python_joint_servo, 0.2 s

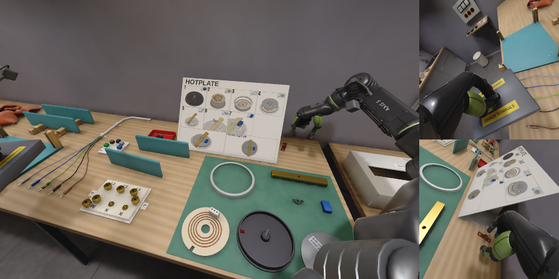R joints 114 93 -100 64 -66 82 122, 368 -635 956, -1 0 -100, 87 48 0, 21, tips 15 22 125, 15 72 125, 7 43 74, -10 40 66, -22 39 59. L joints 100 15 -78 45 48 -109 85, 651 247 1047, -1 0 -100, -39 -92 0, 9, tips 15 -35 124, 24 -59 125, 7 -59 125, -10 -43 56, -22 -41 51. Torso joints 339. Base. Head -32 36. Camera 96 -49 1323, 69 -43 -59, -53 -85 0
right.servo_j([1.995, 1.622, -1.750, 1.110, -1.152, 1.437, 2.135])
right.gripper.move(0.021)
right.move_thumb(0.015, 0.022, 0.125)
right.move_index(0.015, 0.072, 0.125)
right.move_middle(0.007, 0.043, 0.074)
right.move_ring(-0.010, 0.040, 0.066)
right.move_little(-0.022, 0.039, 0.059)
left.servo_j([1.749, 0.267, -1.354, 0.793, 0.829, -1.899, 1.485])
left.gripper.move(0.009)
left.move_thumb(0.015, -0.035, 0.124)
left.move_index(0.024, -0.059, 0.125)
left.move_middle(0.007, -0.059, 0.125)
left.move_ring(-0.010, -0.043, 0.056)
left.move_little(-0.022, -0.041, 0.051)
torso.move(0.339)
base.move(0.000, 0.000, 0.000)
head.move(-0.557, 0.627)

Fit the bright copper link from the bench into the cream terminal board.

right.servo_j([1.891, 1.515, -1.833, 0.953, -1.021, 1.317, 2.041])
right.gripper.move(0.020)
right.move_thumb(0.015, 0.022, 0.124)
right.move_index(0.014, 0.072, 0.126)
right.move_little(-0.021, 0.040, 0.058)
left.servo_j([1.749, 0.266, -1.354, 0.791, 0.829, -1.899, 1.484])
left.gripper.move(0.000)
left.move_thumb(0.016, -0.053, 0.117)
left.move_index(0.022, -0.050, 0.122)
left.move_middle(0.006, -0.048, 0.120)
left.move_ring(-0.010, -0.044, 0.055)
left.move_little(-0.021, -0.041, 0.051)
head.move(-0.556, 0.627)
